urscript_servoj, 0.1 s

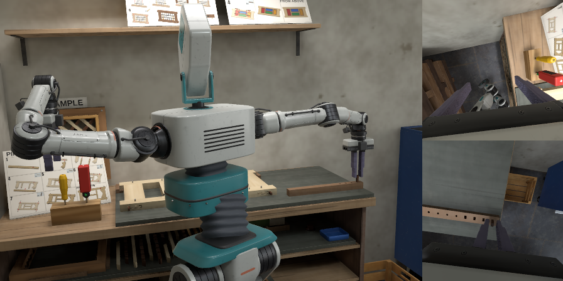R joints 79 115 -104 40 -69 79 -52, -17 -824 83, 0 0 -100, -43 -90 0, 21. L joints 150 81 -119 110 -70 115 -87, 330 419 306, 0 0 -100, 88 -47 0, 128. Torso joints 333. Base. Camera -1072 835 620, 78 -60 -19, -62 -79 -4
servoj([1.3831, 1.9997, -1.8161, 0.6900, -1.1974, 1.3752, -0.9118]) # right
rq_move(214) # right
servoj([2.6256, 1.4120, -2.0832, 1.9273, -1.2257, 2.0082, -1.5121]) # left
rq_move(0) # left
set_torso([0.333])
set_base([0.000, 0.000, 0.0000])

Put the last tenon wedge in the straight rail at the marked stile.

servoj([1.3905, 1.9981, -1.8276, 0.6898, -1.1951, 1.3691, -0.9116]) # right
set_base([0.000, 0.000, -0.0003])
